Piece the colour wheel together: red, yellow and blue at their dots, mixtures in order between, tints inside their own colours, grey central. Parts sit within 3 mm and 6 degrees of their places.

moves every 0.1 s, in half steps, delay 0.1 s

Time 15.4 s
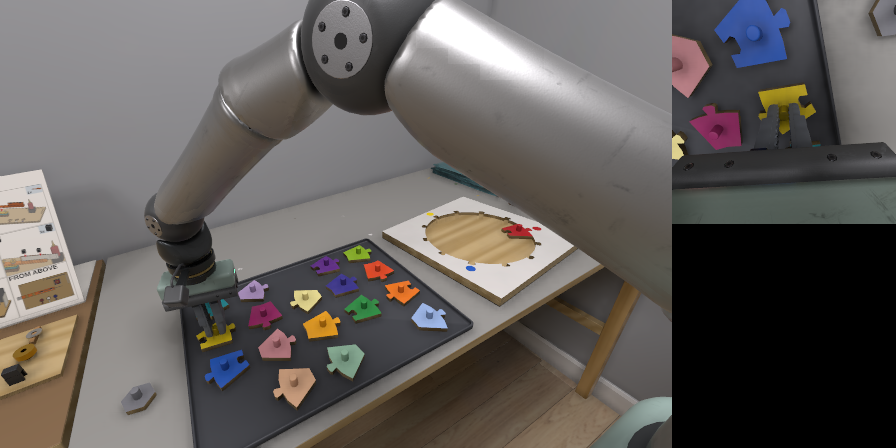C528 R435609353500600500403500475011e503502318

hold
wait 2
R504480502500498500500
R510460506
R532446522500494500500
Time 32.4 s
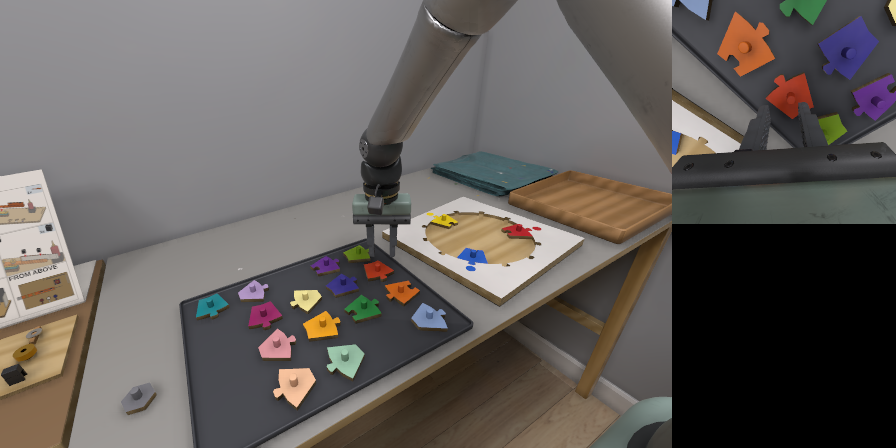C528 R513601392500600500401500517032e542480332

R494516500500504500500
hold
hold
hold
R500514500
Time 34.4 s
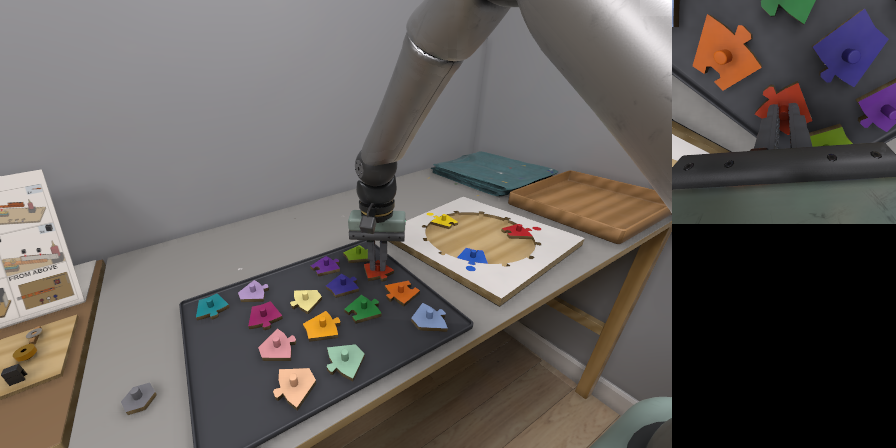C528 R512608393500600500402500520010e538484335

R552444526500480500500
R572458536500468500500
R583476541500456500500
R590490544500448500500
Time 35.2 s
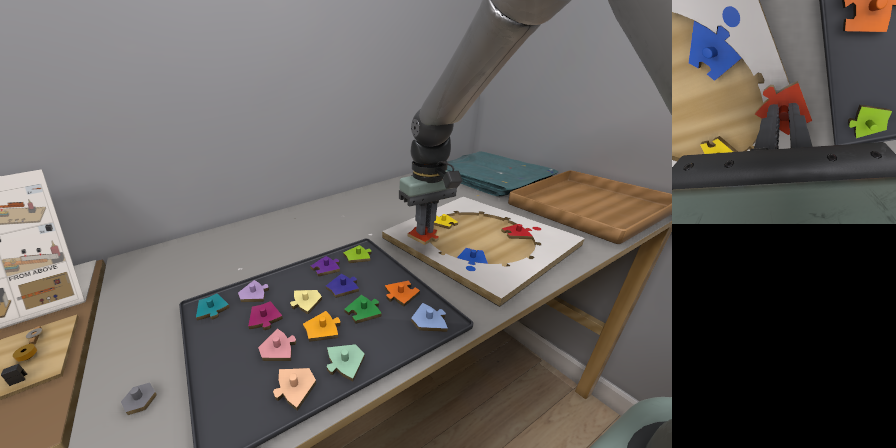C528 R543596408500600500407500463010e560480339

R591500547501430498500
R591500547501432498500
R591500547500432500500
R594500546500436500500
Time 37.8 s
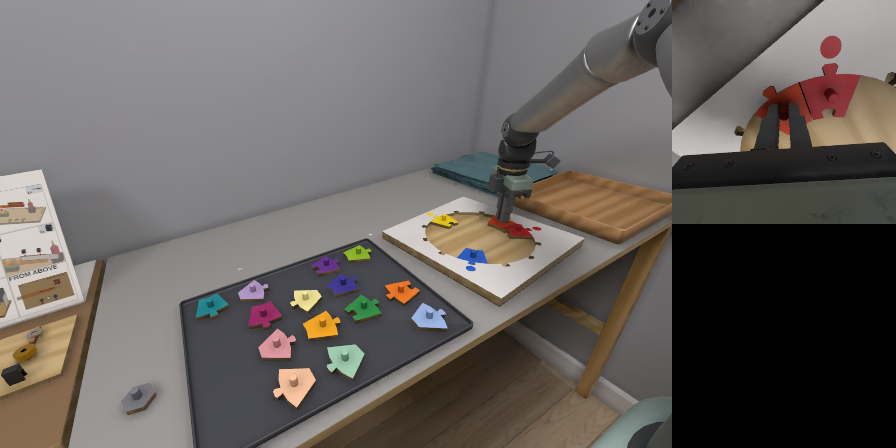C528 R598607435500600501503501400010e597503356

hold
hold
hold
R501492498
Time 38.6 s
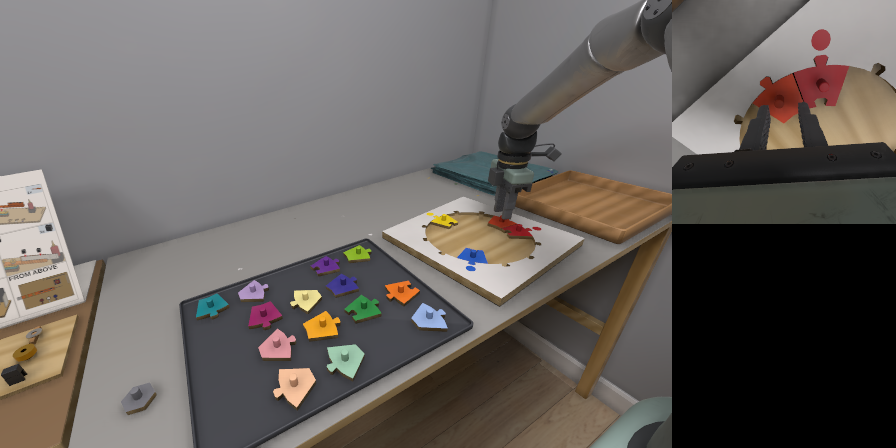C528 R595601432500600501503501400031e596499354

R427474441
R420488436
R418496436
R418500436497500501500
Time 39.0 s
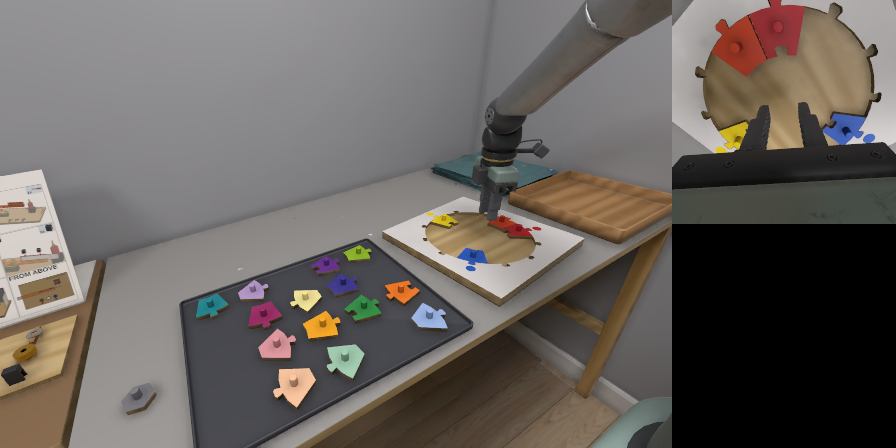C528 R579596420500600501503501400031e589487346

R420500436
R420500436
R418500436
R418500436
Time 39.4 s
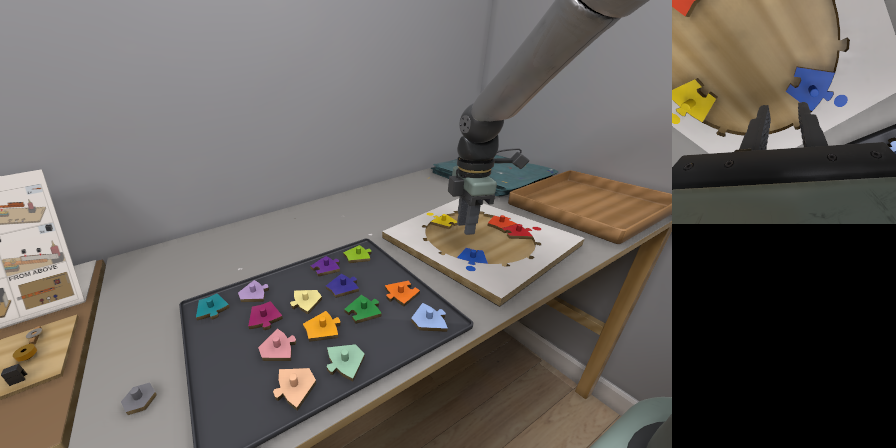C528 R561596406500600500503501400031e581479340

R418500436
R418500436
R418500436
R418502436
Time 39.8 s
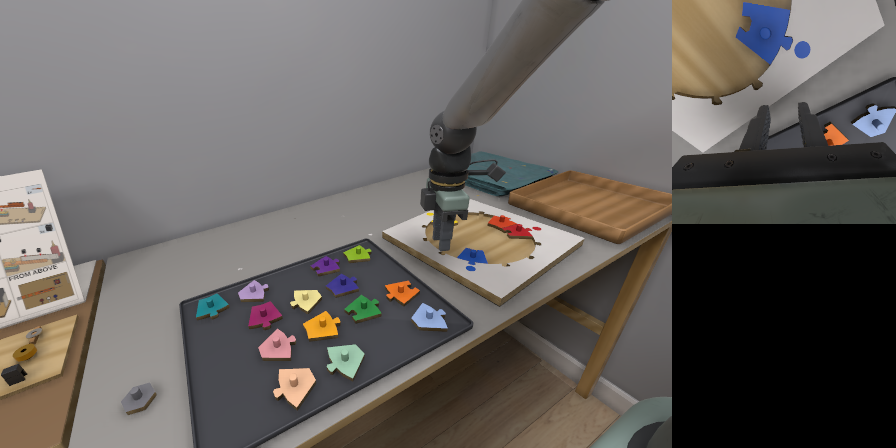C528 R543596391500600500503500400031e572474333

R420504436498500499500
R427512441
R436524450
R454532464500500500500
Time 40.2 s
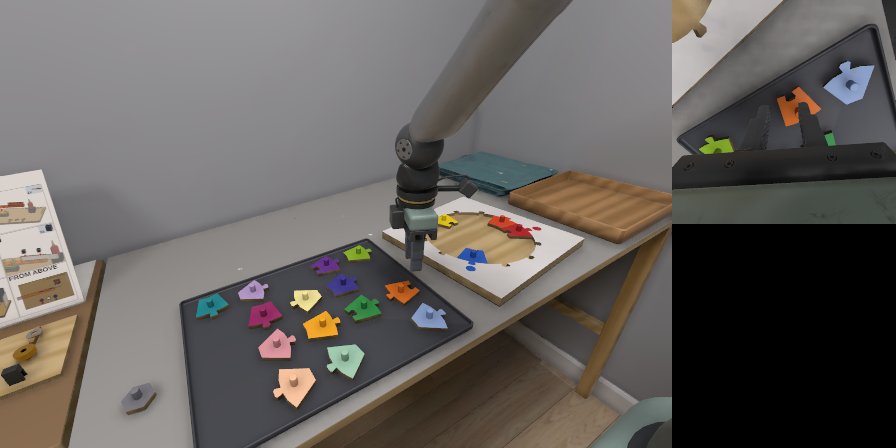C528 R526598378500600500503500400031e563472329

R475532481
R490522494
R499510497
hold
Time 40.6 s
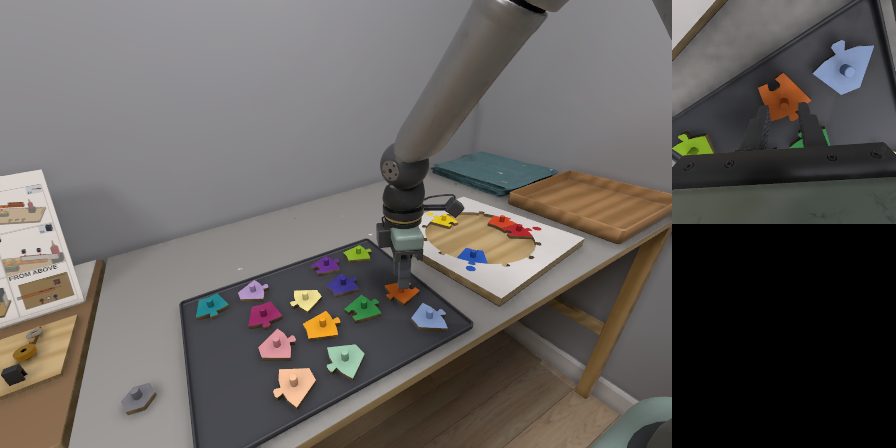C528 R521604374500600500503500400031e558474331

hold
hold
R500514500
R499526502500500500492
R499526502
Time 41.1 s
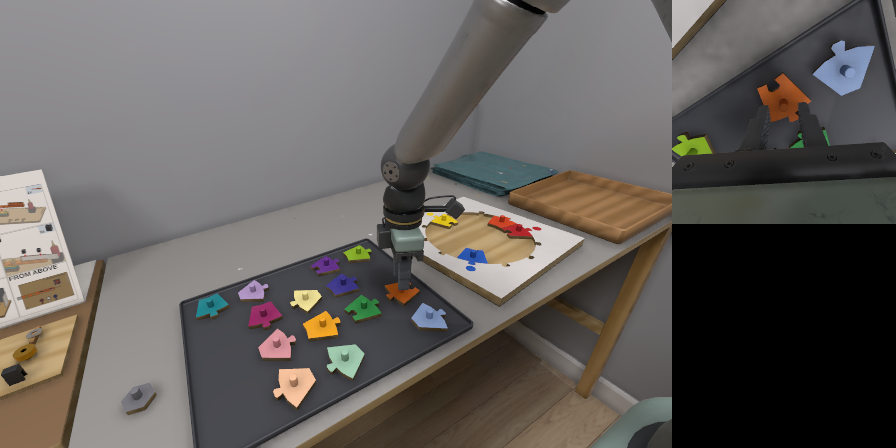C528 R521605374500600500503500400031e557475332

R500518500
hold
R500504500
R500502500500500500476
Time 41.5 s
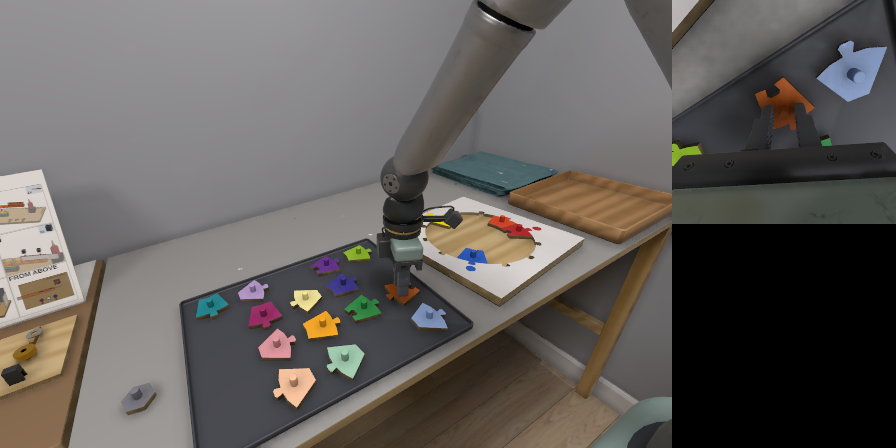C528 R521609374500600500503500400023e556477334

R500500500
hold
hold
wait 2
R504482502
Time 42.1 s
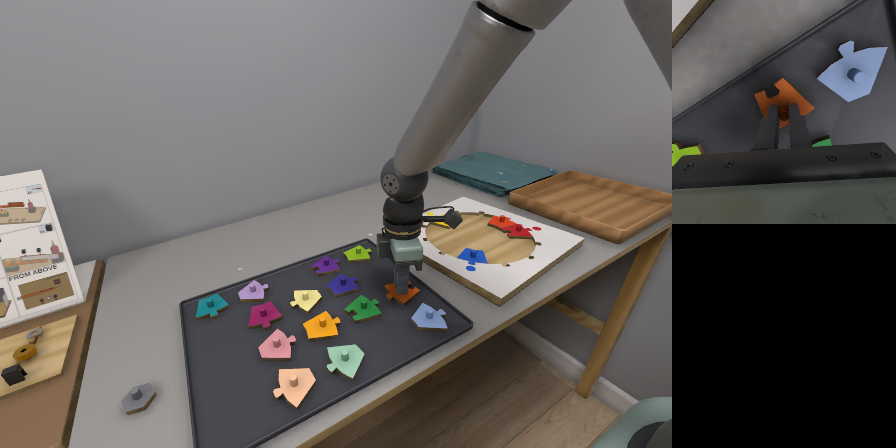C528 R521609374500600500503500400011e556477334

R508462508500504500500
R524448525500518500500
R542444546500532500500
R559458561500548500500
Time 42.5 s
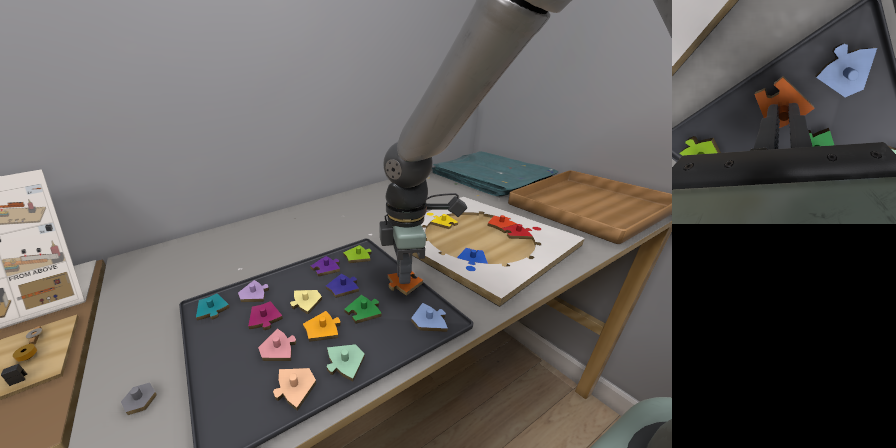C528 R524602377500600500497500400011e559474331

R568478570500562500500e527506513
R568494572500570500500
R563498567500572500500
R559500561500572500500
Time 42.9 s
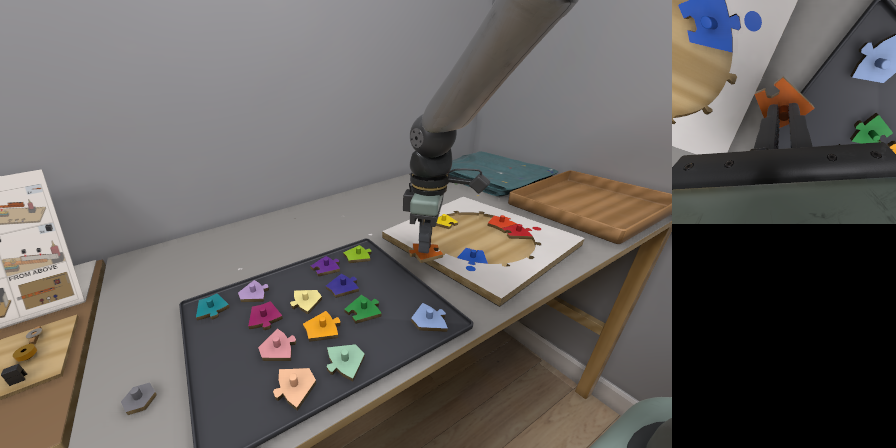C528 R538596391500600500455500411011e565474332

R558500559500572500500
R556500558500572500500
R554500557501572498500
R552500556501572498500
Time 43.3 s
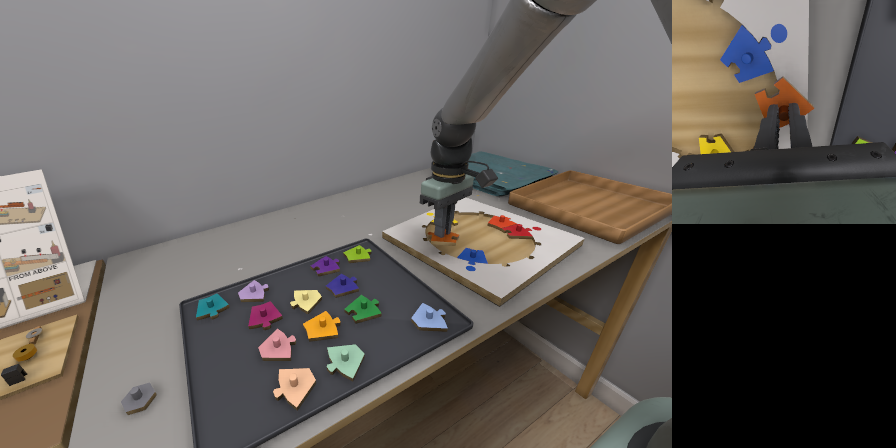C528 R550596405500600500414499448011e566478338

R552500556500572500500
R554500557500570500500
R556500558500570500500
R557500561503572499500
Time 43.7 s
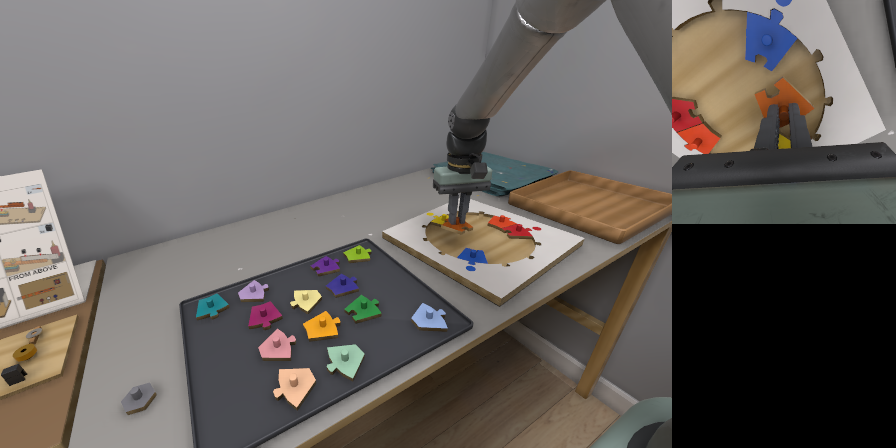C528 R562596417500600499400500501011e566484344

R561502562503572499500
R565504568500570500500
R569508572500568500500
R563518567500556500500
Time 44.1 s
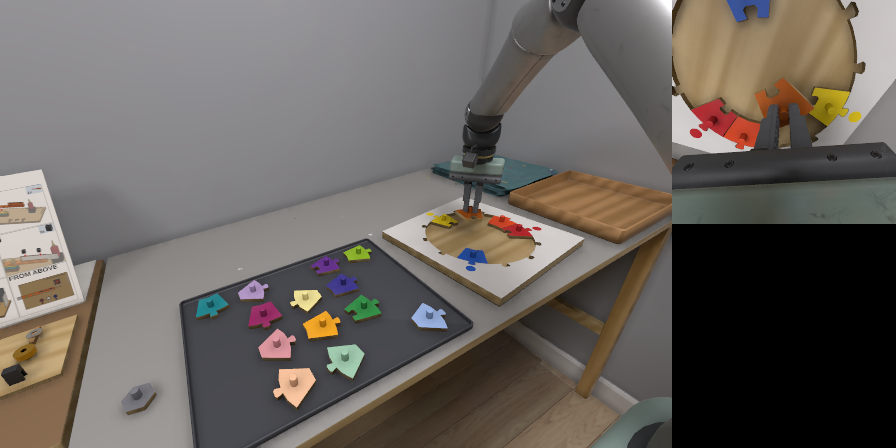C528 R576596431500600499415500553011e567493353

R553526555502542501500
R535530536503524499500
R517528516501510498500
R504518506
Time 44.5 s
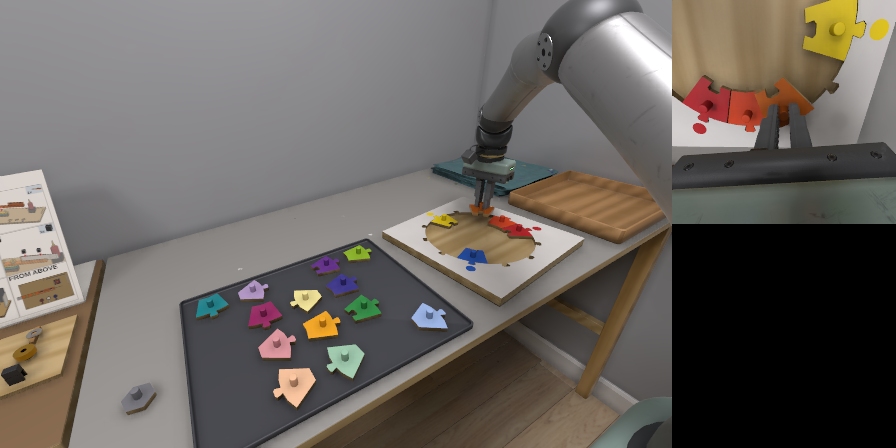C528 R587601443500600500437500578011e572506361

hold
hold
hold
R498502499
R498506499502500501500
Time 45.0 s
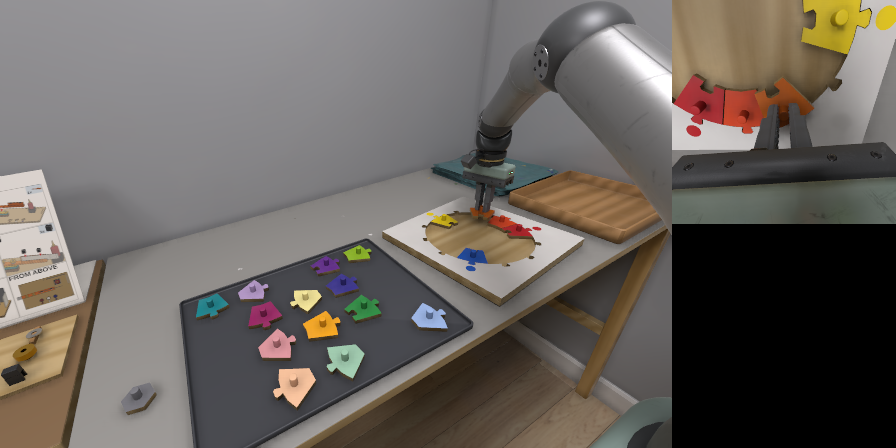C528 R588603444500600500438500579011e572508362

R498512499
R500514500
R501514498
R503510499
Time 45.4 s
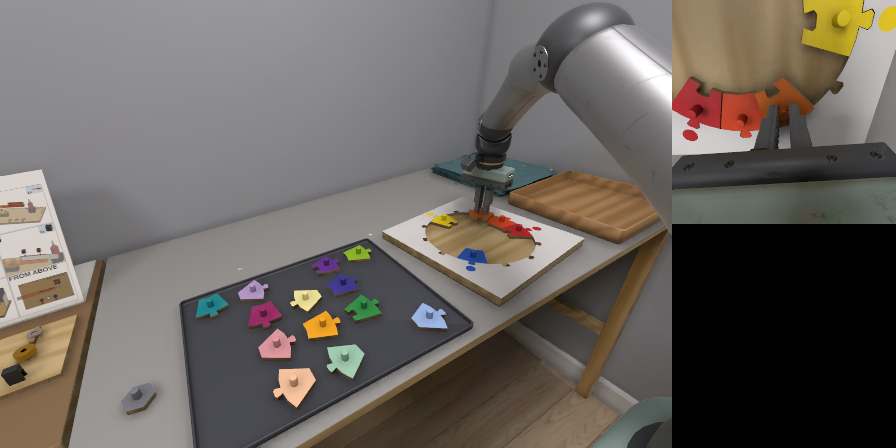C528 R588606444500600501438500579011e572509363

R502506501
hold
hold
R500500500500500500521
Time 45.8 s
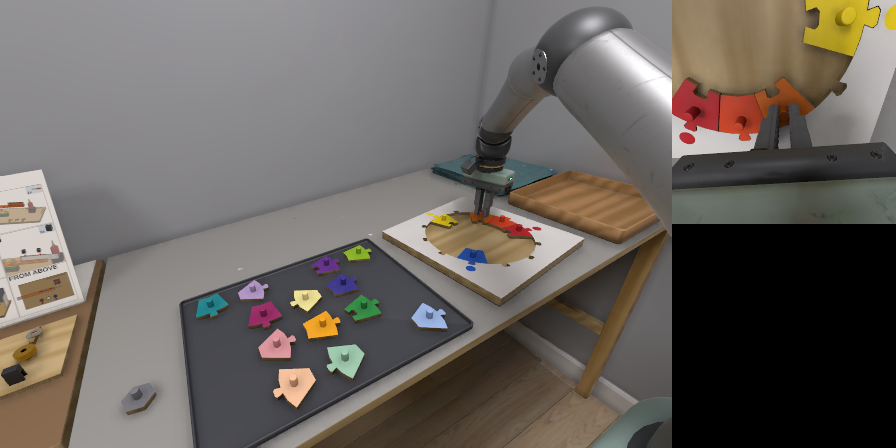C528 R588607444500600500438500579011e572509363

hold
hold
hold
R498498499
R497484497
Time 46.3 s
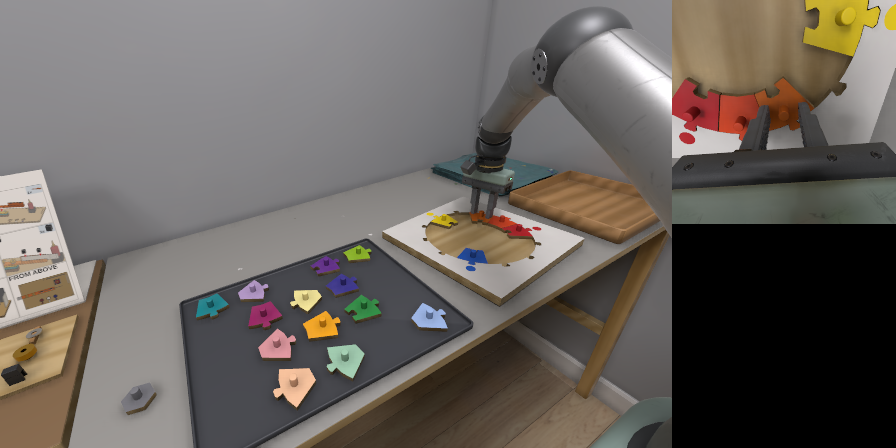C528 R588607444500600500438500579032e572509363

R490466492
R470452474
R448452454
R431466441
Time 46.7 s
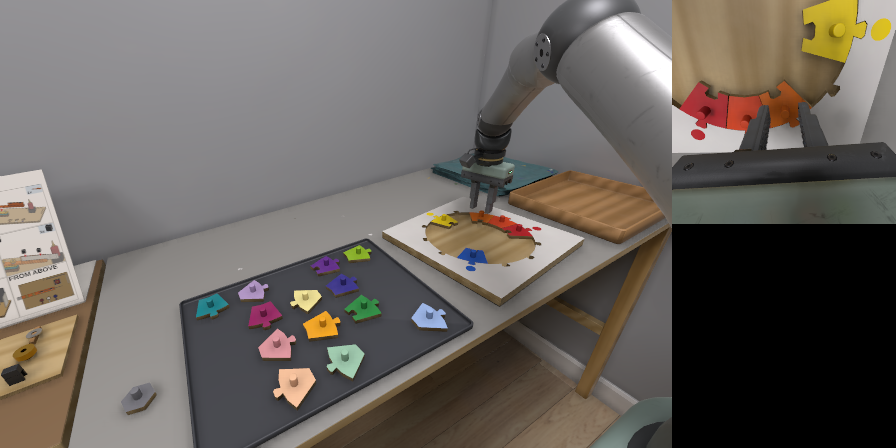C528 R585601441500600501438500579032e570504360

R424484433
R418494431
R418498431
R418500431
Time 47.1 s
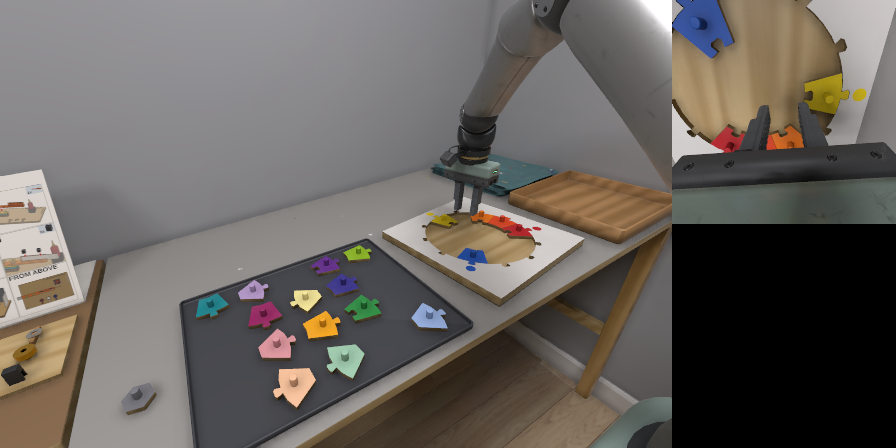C528 R568596427500600501438499579032e561490349

R419500429
R419498429
R419500429498498499500
R418500431
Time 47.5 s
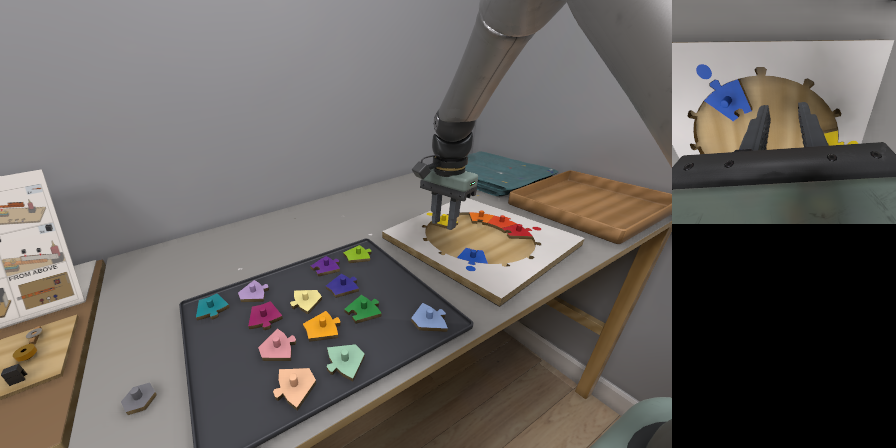C528 R550596412500600501438499579032e552482339

R418500431
R419500429
R419500429
R418500431
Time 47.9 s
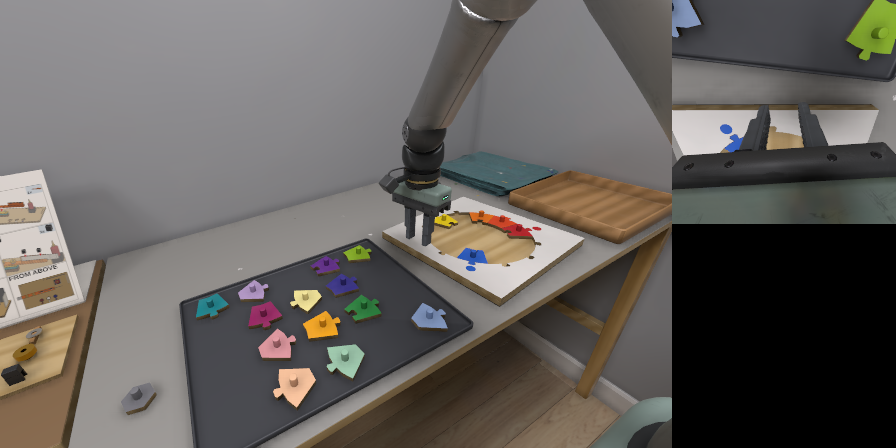C528 R532596396500600500437500578032e545477329

R420500432
R419500429499498502500
R419500429
R418500431
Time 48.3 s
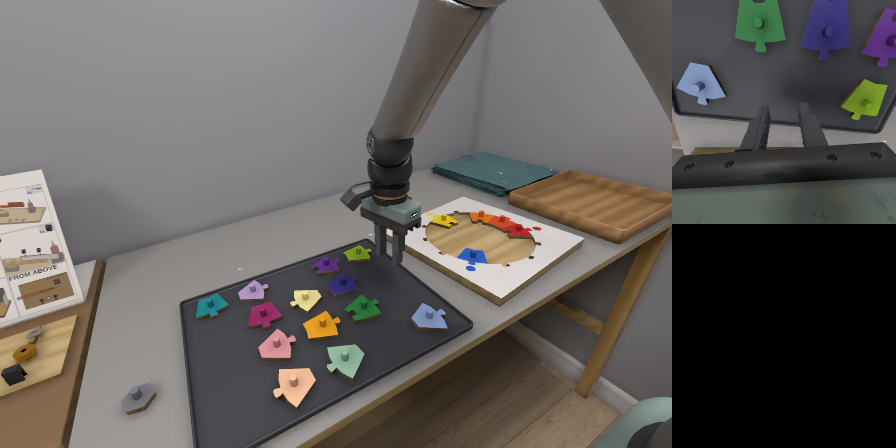C528 R514596381500600500437500578032e538474320

R418502431
R418502431
R420506432
R430518438
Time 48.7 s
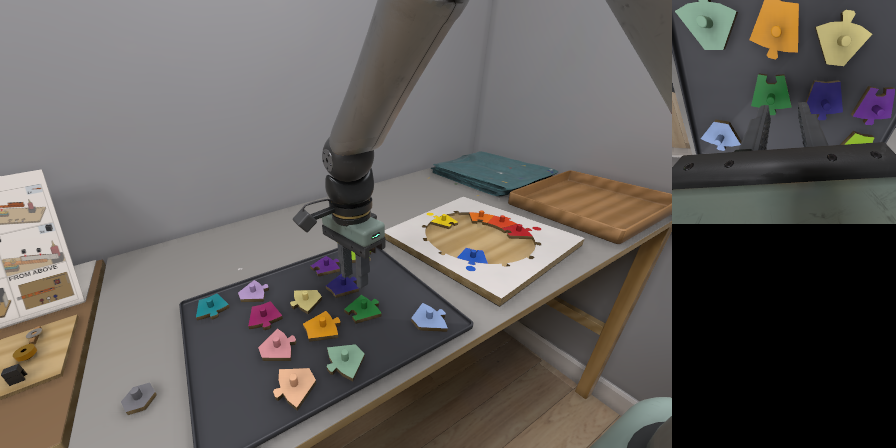C528 R496596366500600500437500578032e531474312

R443528450
R463532469500498500500
R484530487
R495518496
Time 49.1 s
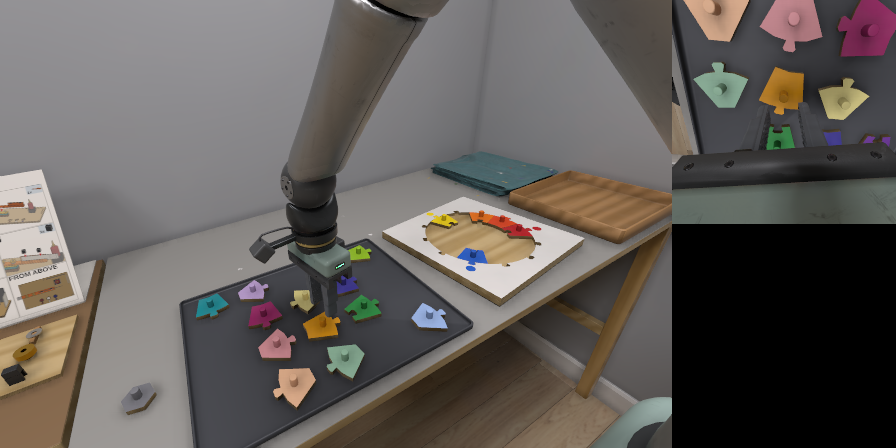C528 R484601355500600500436500577032e524477308

hold
hold
hold
R500514500
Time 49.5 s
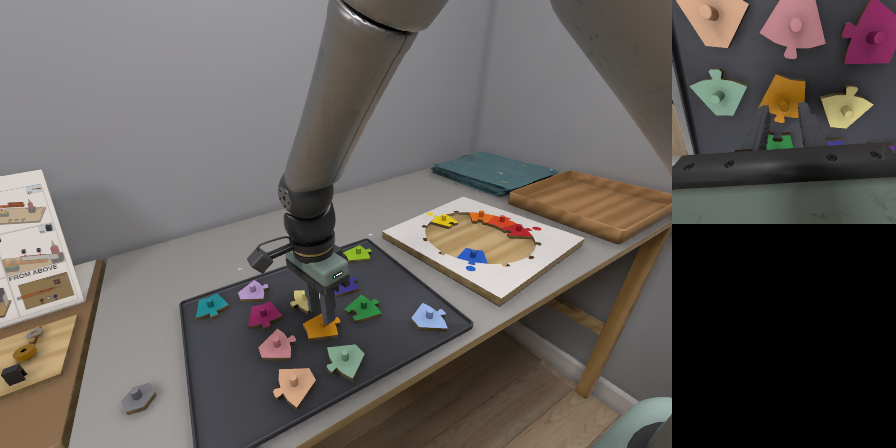C528 R483604355500600500436500577032e523478309

R500528500500500500492
R499528502
R500518500
R500508500
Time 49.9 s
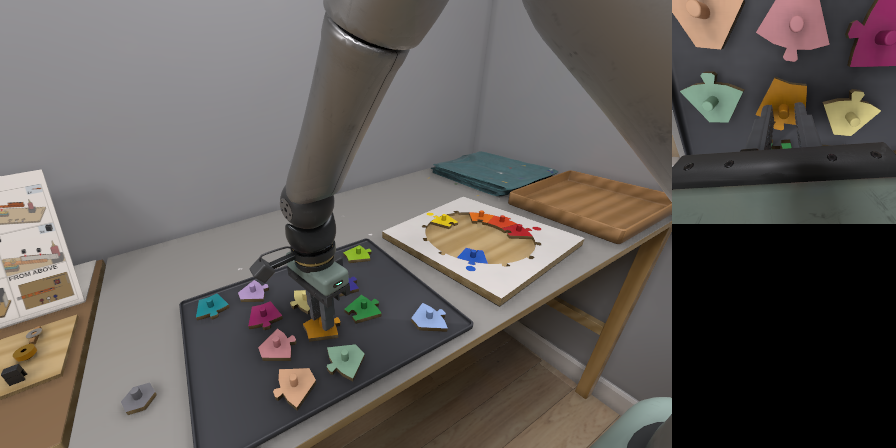C528 R483608355500600500436500577024e521480310

hold
hold
R500500500500500500476
hold
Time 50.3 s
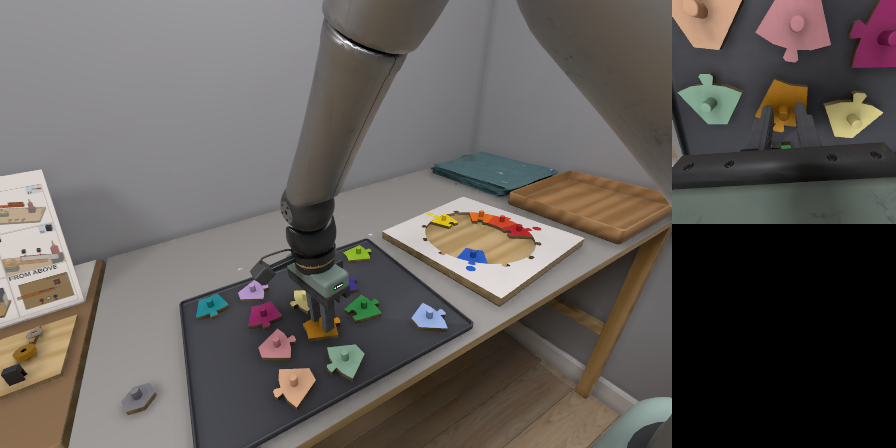C528 R483609355500600500436500577024e520480311

hold
hold
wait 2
R503482503
R510462508500498500500
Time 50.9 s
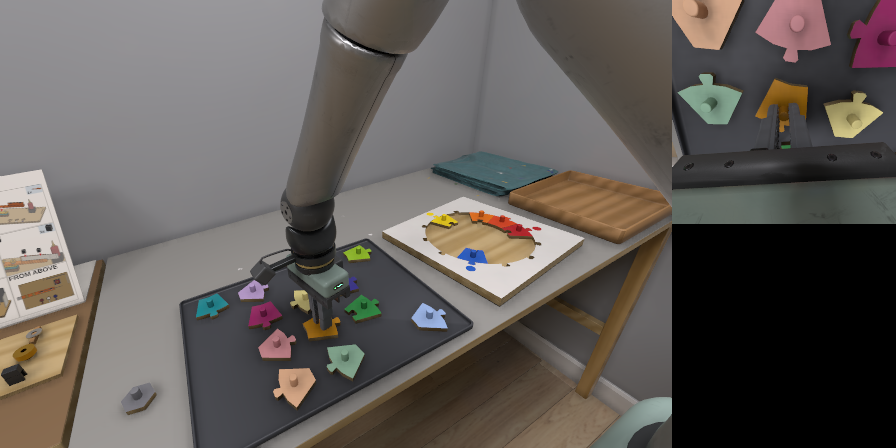C528 R483609355500600500436500577011e520480311

R526446526500494500500
R545444547500488500500
R564458564498482499500
R576478573498478499500
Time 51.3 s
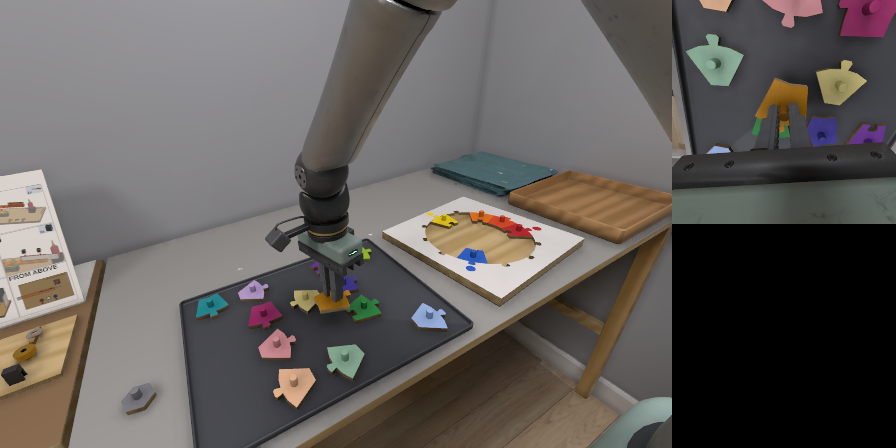C528 R490597362500600500431500572011e527475310

R576492577500472500500
R577498580500470500500
R577502580501468498500
R578502578501464498500
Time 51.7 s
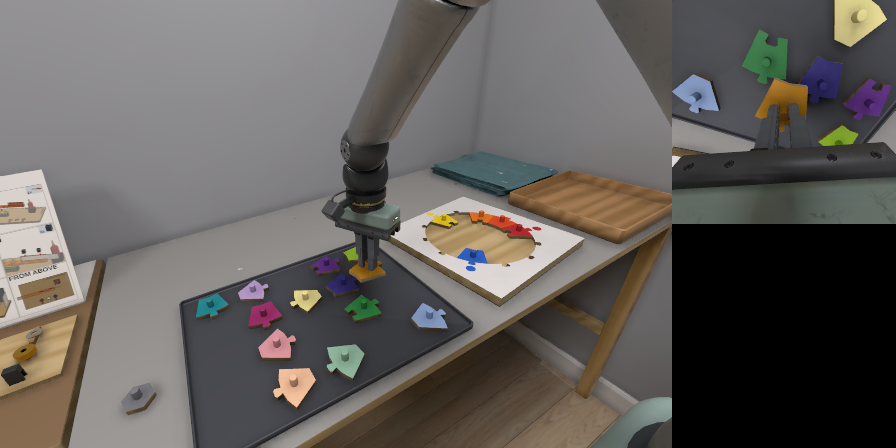C528 R508596379500600499417500556011e536475319

R578500578502462501500
R580500579500462500500
R578500578500462500500
R578500578500462500500
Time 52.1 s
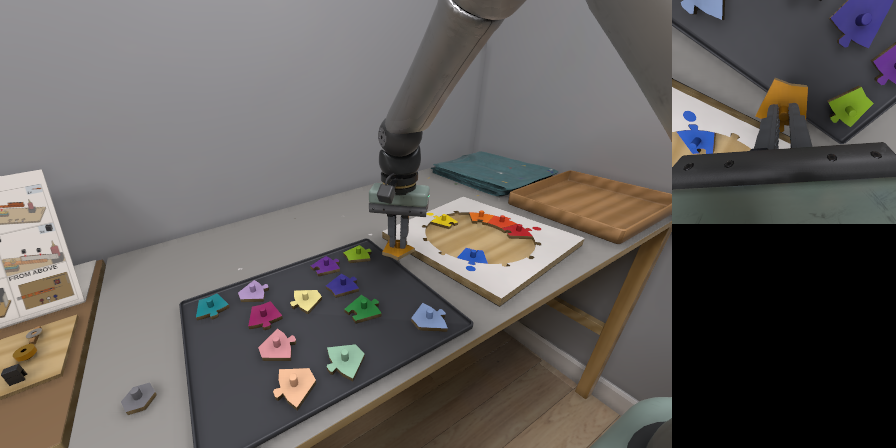C528 R525596396500600500405500530011e545478330

R578500578500462500500
R576500577500462500500
R577500580503462499500
R578500578503464499500
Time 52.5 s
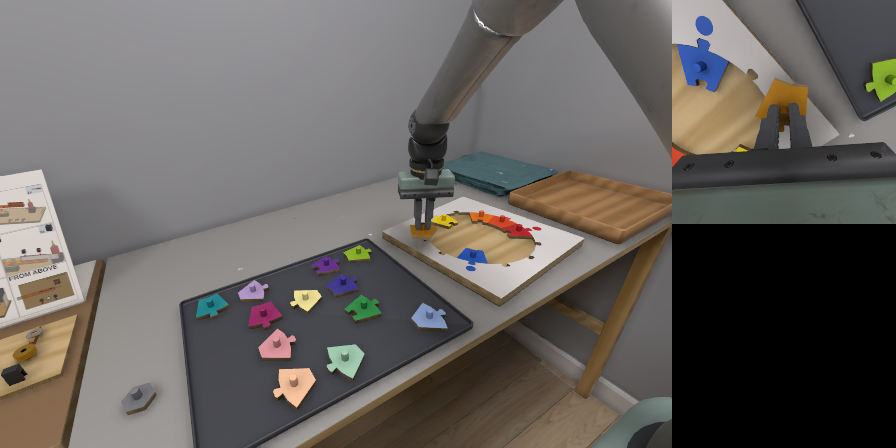C528 R542596414500600500400500501011e555483341

R578500578500466500500
R578500578500468500500
R578502578500470500500
R576506577502474501500
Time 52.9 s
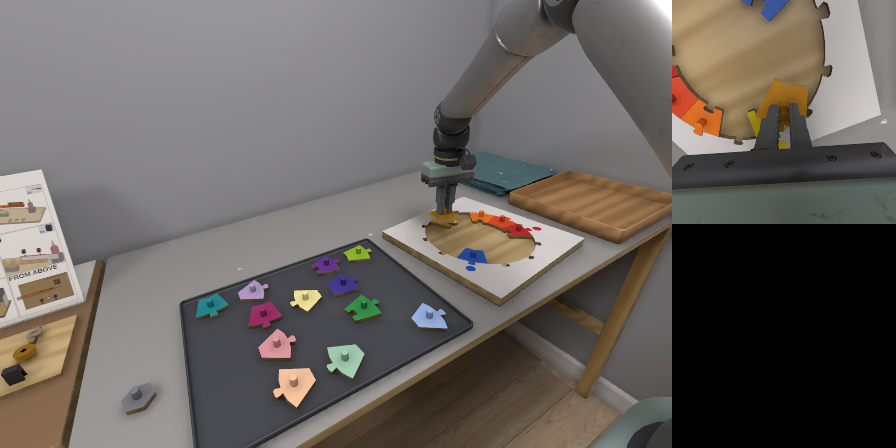C528 R560596431500600500403500476011e565491351

R568518570502478501500
R559528557501484498500
R537532537501492498500
R516530518502496501500
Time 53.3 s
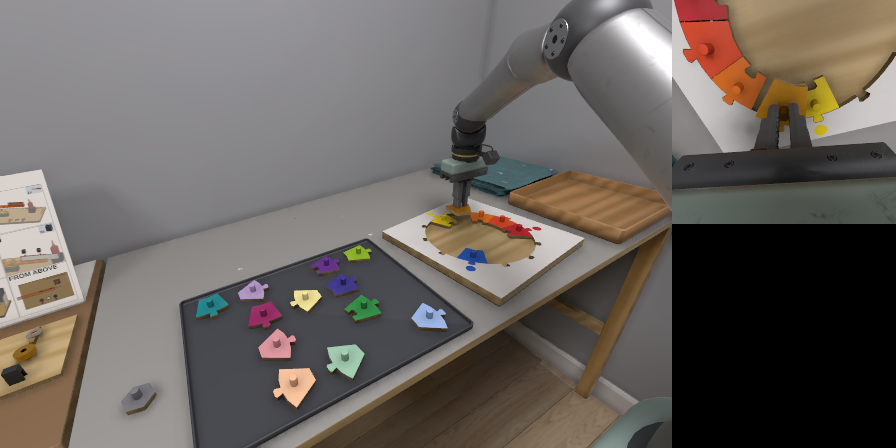C528 R574600445501600500408501462011e573505361

R504516506
R501506503
hold
hold
R500502500
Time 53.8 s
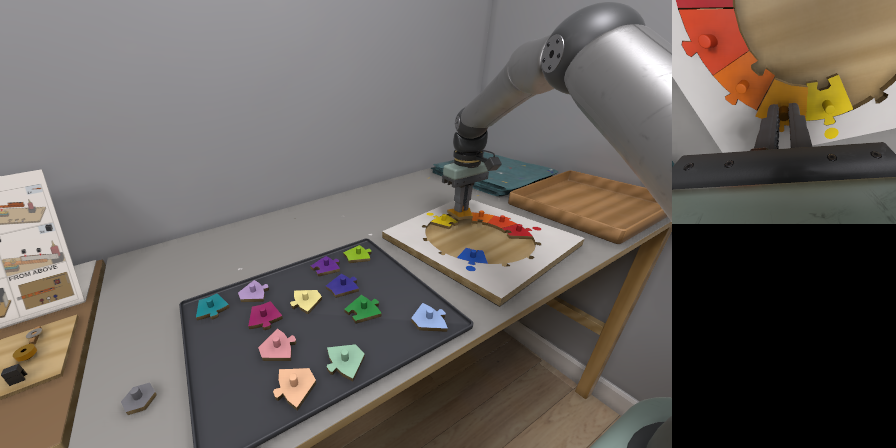C528 R575603446500600501408500461011e575509363

R500506500
R500512500
R499514497
R498512499
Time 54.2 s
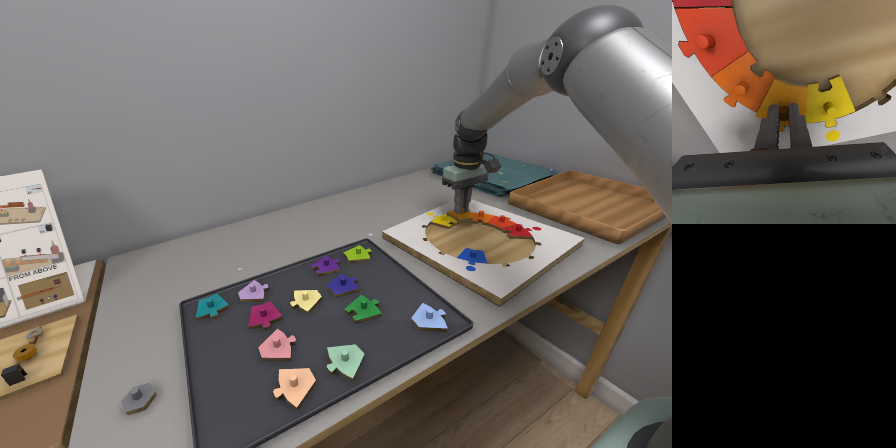C528 R575605446500600501408500461011e575509363

R500510500
hold
R500504500
hold
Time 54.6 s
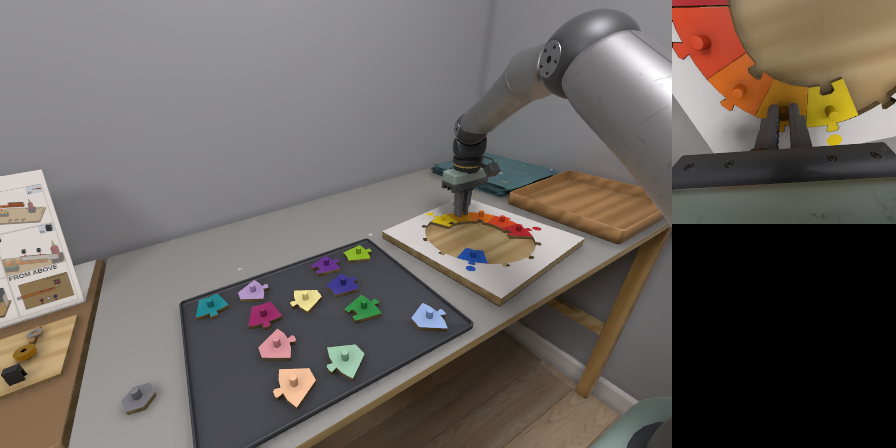C528 R575607446500600501408500461011e575510363

R500500500
R500500500500500500521
hold
hold
hold
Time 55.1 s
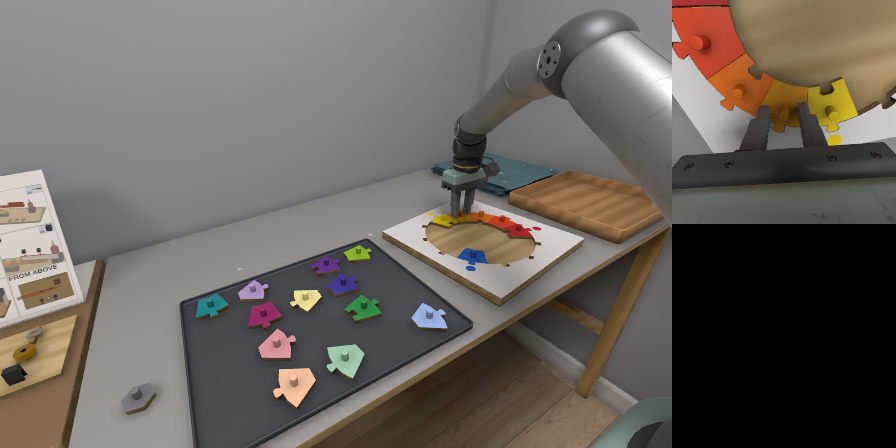C528 R575607446500600500408500461032e575510364

R500498500
R496482498500502500500
R487464495500504500500
R462454482500508500500
R435452469500516500500
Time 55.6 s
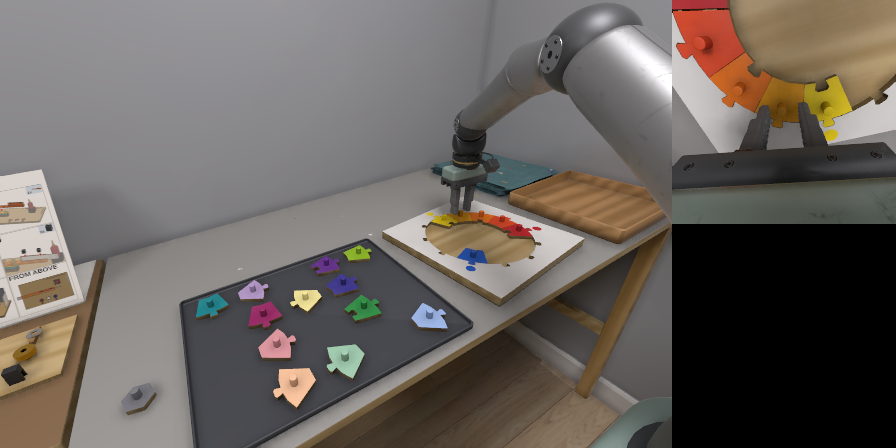C528 R574603445500600501407500462032e574508362

R416466458500524500500
R407484453500530500500
R403496451498536499500
R403498453498538499500
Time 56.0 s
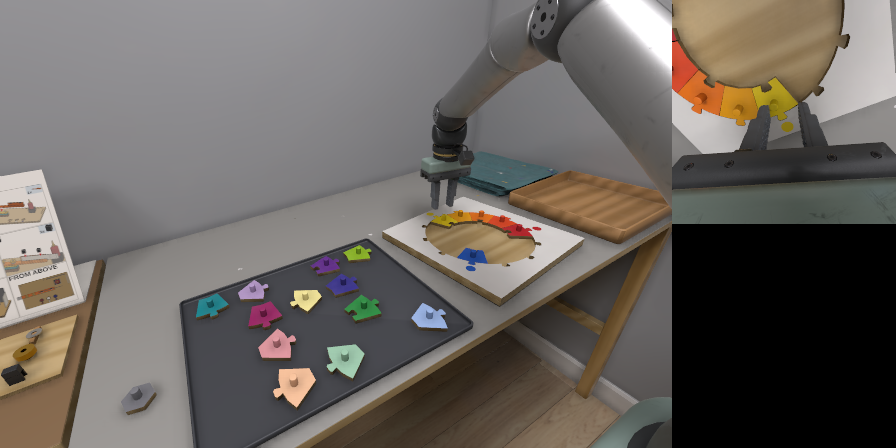C528 R557596437500600501402500478032e564498356

R403500453500540500500
R402500450500542500500
R402500450499542502500
R403500453499540502500e452488474
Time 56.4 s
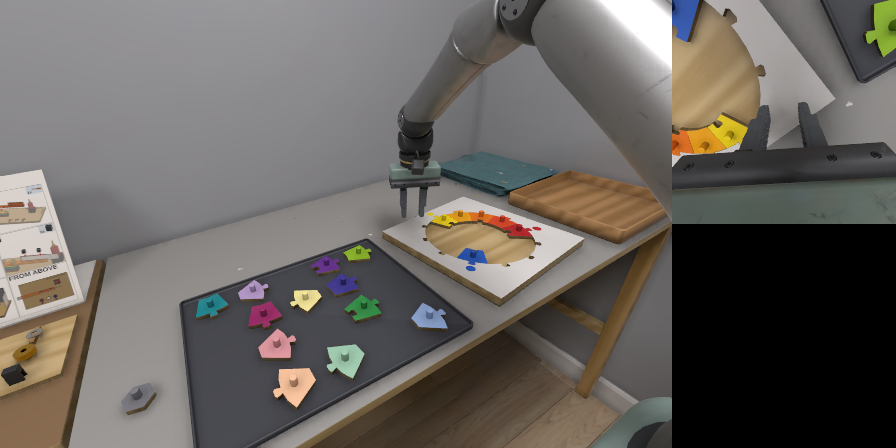C528 R535596426501600500400501509032e551493349

R403502453500536500500
R403508453500532500500
R412518457500526500500
R430526464500518500500
